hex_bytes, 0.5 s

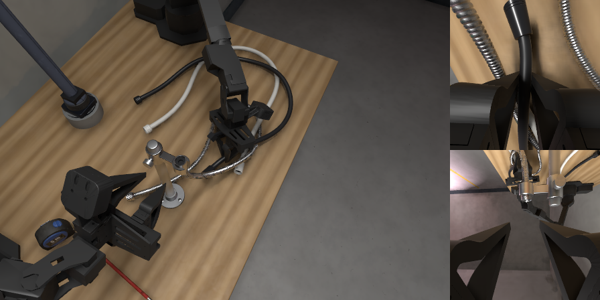R -112 474 204, 46 38 80, -87 3 49, 38. L 14 743 392, -6 93 -35, -51 27 81, 11. Camera 781, 1 87 49, 100 -1 0

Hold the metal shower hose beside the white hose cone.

8008008008008008006E78396E951282D95A70CFDA
